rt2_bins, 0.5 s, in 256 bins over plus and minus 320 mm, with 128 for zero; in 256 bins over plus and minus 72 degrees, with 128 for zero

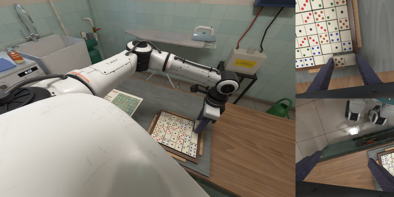R 322 -188 271, 0 0 -100, 0 100 0, 128. L 498 104 62, 0 0 -100, 91 41 0, 58. Base. Head 49 46. Camera 123 60 537, 46 52 -72, 75 -66 0

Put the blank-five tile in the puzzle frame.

0 128 128 128 128 128 128 0 127 129 123 128 128 128 147 128 128 128 128 128
